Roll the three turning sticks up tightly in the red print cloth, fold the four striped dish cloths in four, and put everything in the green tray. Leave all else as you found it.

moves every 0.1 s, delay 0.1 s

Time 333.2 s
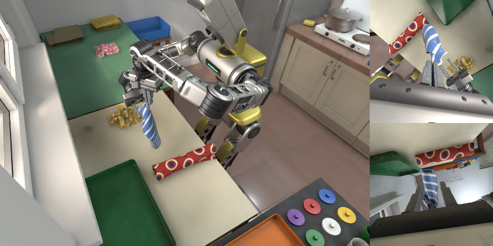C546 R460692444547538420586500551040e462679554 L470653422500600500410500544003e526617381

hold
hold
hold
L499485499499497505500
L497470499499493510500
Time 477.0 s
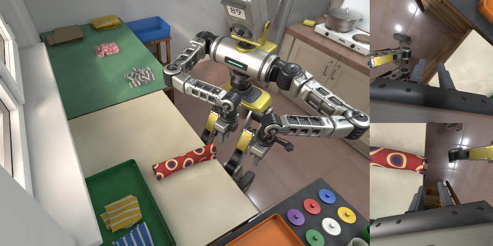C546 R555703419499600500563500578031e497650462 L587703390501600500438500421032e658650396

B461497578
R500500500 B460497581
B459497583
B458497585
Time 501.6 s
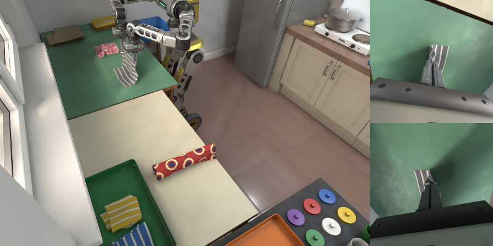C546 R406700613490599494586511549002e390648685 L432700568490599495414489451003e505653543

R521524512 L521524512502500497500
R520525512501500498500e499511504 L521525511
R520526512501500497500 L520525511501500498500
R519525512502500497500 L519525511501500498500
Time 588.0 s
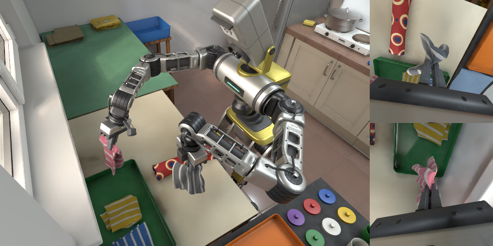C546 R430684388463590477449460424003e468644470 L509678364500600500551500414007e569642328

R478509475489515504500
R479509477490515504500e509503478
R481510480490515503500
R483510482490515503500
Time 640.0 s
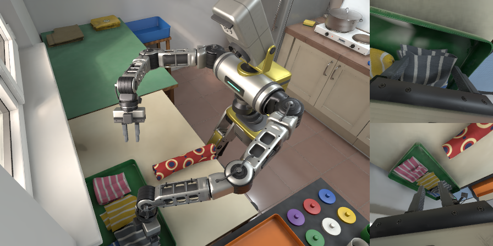C546 R453680397500591458600501501031e464646490 L470727324491598480549487414101e545661344

L501489500500500500495
L501484500501500501496
L501481500502500503500
L500475500502501505496
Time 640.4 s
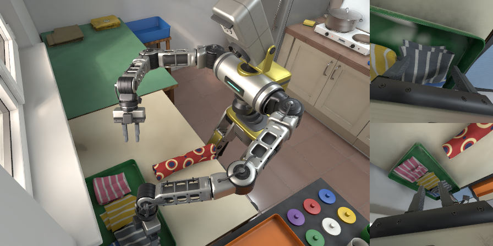C546 R453680397500591458600501501031e464646490 L470721324489598481549489414097e547658342

L501470500502501505493
L501472501502500504500e511486490
L500479500502500504500
L500489500
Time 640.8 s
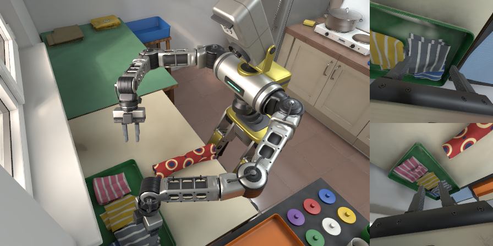C546 R453680397500591458600501501031e464646490 L470710324482597484549495413090e552653337

L500497500501500501500
hold
hold
R499502505499498499503 L503498506501500499497
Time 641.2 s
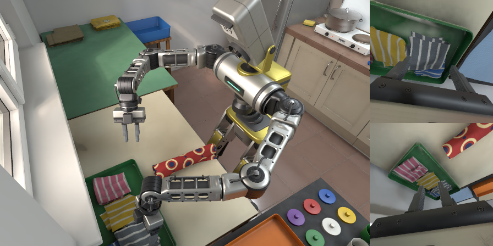C546 R453680397500591458600501501031e464646490 L470709324481597485549496413090e552653337

R497503512498496499506 L506494515502501498495
R495505521497495500500 L511490526503501497500
R494507527497495500504 L516487534503500497497
R492510532497495500500 L520486541503499497500
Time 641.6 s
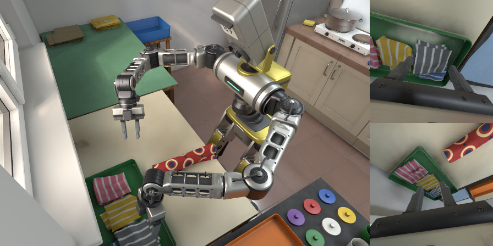C546 R451683405503589454600500508041e464649499 L475706334485598488549497413082e555652335

R492510534497495500503 L521487545503500497500e509493494
R492509532497495499500 L520490546503500496500
R492509529497496499503 L519492544503500496500
R493508524498497500500 L517496541503500497500
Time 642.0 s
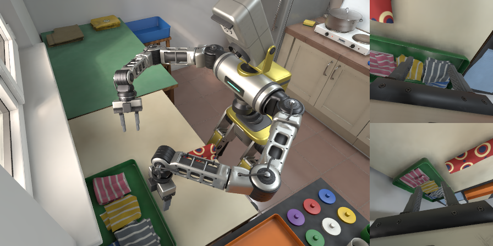C546 R448687418507587451599500515047e467653512 L483701353489599492549498413082e558650333

R494507521499497500503e505499518 L516500539503500497497
R494507520499497500500 L515502540503500497500
R493507520499498499503 L515502541502500497500
R494507519499498499500 L515501541502500497500
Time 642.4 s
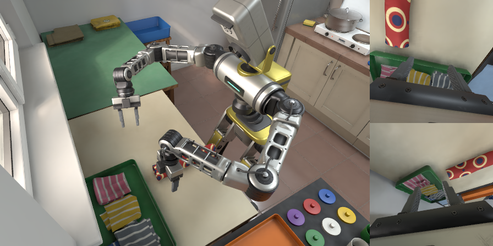C546 R445690427510586449598500519053e469654520 L490701370493600495549499413079e556651334

R494507518499498500503 L514502540502500497500
R495506516499498500500 L513503538502500497500
R496505514499497500503 L513503536502500497500e488500508
R496505511499497500500 L513504532502500497500
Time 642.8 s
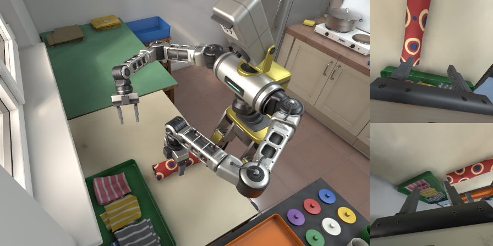C546 R443692434512585448598500522059e472655525 L496702386497600498549499413079e551652338

R497504508498498500500 L512504528502500497500
R498502506 L510507524
R499502504 L510511521
L510516518
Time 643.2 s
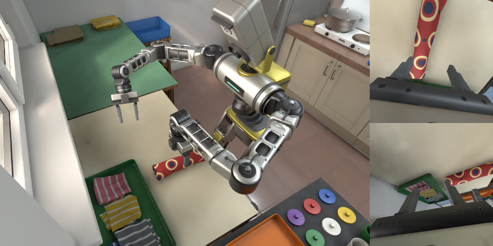C546 R442693437513584447597501524059e473656528 L501705397500600499549499413079e547655341

R499501501 L509518517
L507516513
R500501502 L505512508
R500500501 L502507504501500500500
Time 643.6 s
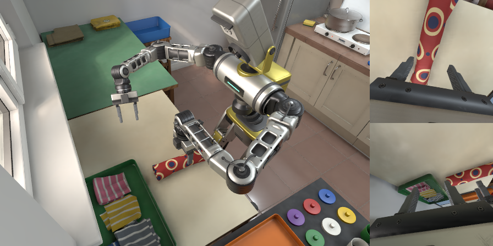C546 R442694438513584447597501524059e473656528 L504712402500600499549500413079e546659343

hold
L500500500
hold
L500500500500501500500
L498505503500502500500
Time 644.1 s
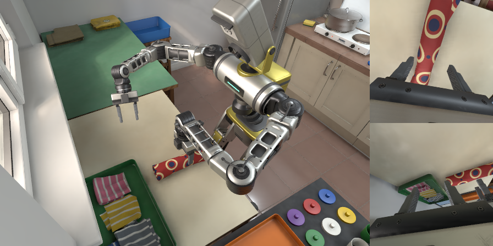C546 R442694438513584447597501524059e473656528 L505713403500600500548500412079e546659343

L497510507500503500500
L497515508500503500500
L498517506
L499519503500501500500
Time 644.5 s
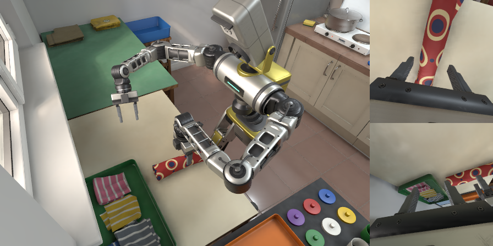C546 R442694438512584447597501524059e473656528 L504718405500600500545500411079e544662345

L500521501500501500497
L500521500
L500519500
L500516500
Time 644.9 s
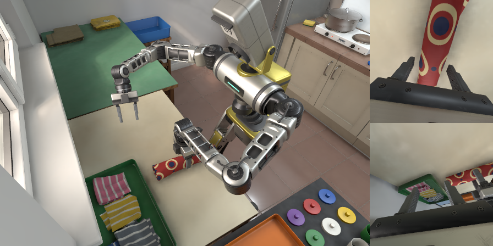C546 R442694438512584447597501524059e473656528 L504727406500600500544500410076e545667347

L500511500
hold
L500501500
hold
